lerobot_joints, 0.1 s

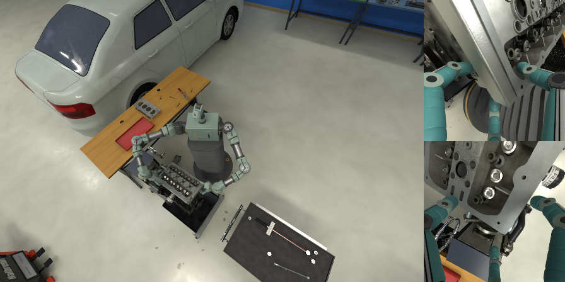R joints 108 67 -122 95 138 -97 90, 418 -423 963, -20 14 -97, 77 -59 -24, 118, tips 0 -67 146, 58 33 147, -58 33 147. L joints 67 28 -90 86 130 -58 115, 462 -32 872, -21 -72 -66, -39 -55 73, 74, tips 0 45 146, 39 -23 146, -39 -22 146. Torso joints 407. Base. Camera 899 238 2515, -49 -11 -87, -6 99 -9
{"right_j1.pos": 108.0, "right_j2.pos": 66.5, "right_j3.pos": -122.3, "right_j4.pos": 94.6, "right_j5.pos": 137.9, "right_j6.pos": -97.5, "right_j7.pos": 90.0, "right_grip.pos": 83, "right_thumb_x.pos": 0.0, "right_thumb_y.pos": -67.2, "right_thumb_z.pos": 146.4, "right_index_x.pos": 57.9, "right_index_y.pos": 33.4, "right_index_z.pos": 146.9, "right_middle_x.pos": -57.9, "right_middle_y.pos": 33.4, "right_middle_z.pos": 146.9, "left_j1.pos": 66.6, "left_j2.pos": 27.7, "left_j3.pos": -89.9, "left_j4.pos": 85.9, "left_j5.pos": 130.4, "left_j6.pos": -57.7, "left_j7.pos": 114.8, "left_grip.pos": 52, "left_thumb_x.pos": 0.0, "left_thumb_y.pos": 45.4, "left_thumb_z.pos": 146.4, "left_index_x.pos": 39.1, "left_index_y.pos": -22.7, "left_index_z.pos": 146.1, "left_middle_x.pos": -38.8, "left_middle_y.pos": -22.5, "left_middle_z.pos": 146.4, "t1.pos": 407.3, "forward.pos": 0.0, "left.pos": 0.0, "turn_left.pos": 0.0}

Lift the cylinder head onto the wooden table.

{"right_j1.pos": 102.1, "right_j2.pos": 60.6, "right_j3.pos": -121.5, "right_j4.pos": 80.7, "right_j5.pos": 147.0, "right_j6.pos": -102.3, "right_j7.pos": 81.6, "right_grip.pos": 84, "right_thumb_x.pos": 0.0, "right_thumb_y.pos": -67.4, "right_thumb_z.pos": 146.7, "right_index_x.pos": 58.3, "right_index_y.pos": 33.8, "right_index_z.pos": 146.9, "right_middle_x.pos": -58.3, "right_middle_y.pos": 33.7, "right_middle_z.pos": 146.8, "left_j1.pos": 66.7, "left_j2.pos": 27.3, "left_j3.pos": -89.8, "left_j4.pos": 85.0, "left_j5.pos": 131.3, "left_j6.pos": -58.9, "left_j7.pos": 114.1, "left_grip.pos": 52, "left_thumb_x.pos": 0.0, "left_thumb_y.pos": 45.8, "left_thumb_z.pos": 146.2, "left_index_x.pos": 38.8, "left_index_y.pos": -22.5, "left_index_z.pos": 146.1, "left_middle_x.pos": -39.5, "left_middle_y.pos": -23.0, "left_middle_z.pos": 146.2, "t1.pos": 407.3, "forward.pos": 0.0, "left.pos": 0.1, "turn_left.pos": 0.0}
